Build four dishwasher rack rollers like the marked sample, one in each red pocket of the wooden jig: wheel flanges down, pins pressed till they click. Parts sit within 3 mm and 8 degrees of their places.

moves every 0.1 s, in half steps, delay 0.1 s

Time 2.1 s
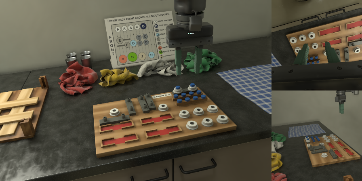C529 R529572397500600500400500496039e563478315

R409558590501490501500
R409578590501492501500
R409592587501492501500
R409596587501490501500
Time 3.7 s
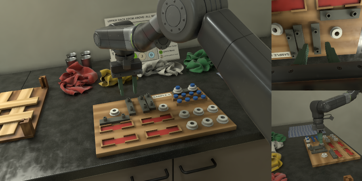C529 R485611440500600500402500480039e525524360

R501578516
R503554506
R503532497
R503520497500500500461
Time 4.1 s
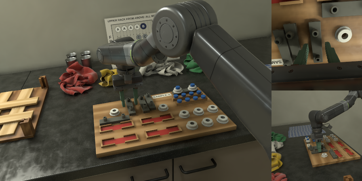C529 R485626443500600500402500480039e523533365

R501508499
hold
hold
hold
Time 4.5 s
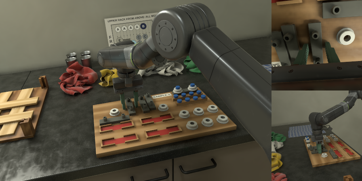C529 R485628443500600499402500480032e522534366

hold
R500494497
R500472494501498501500
R499450487501490501500
R498450464500468500500
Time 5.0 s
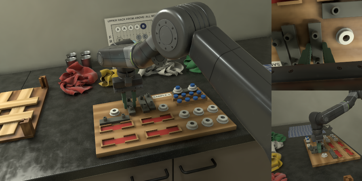C529 R485626443500600500402500480025e523533365

R495468440500448500500
R490482423501432499500
R488492414500424500500
R488498414500422500500
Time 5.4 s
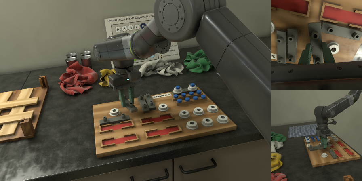C529 R483618432500600500415500447025e523521357

R489498413500422500500
R488496412499420499500
R489498413499420499500
R489502416500422500500
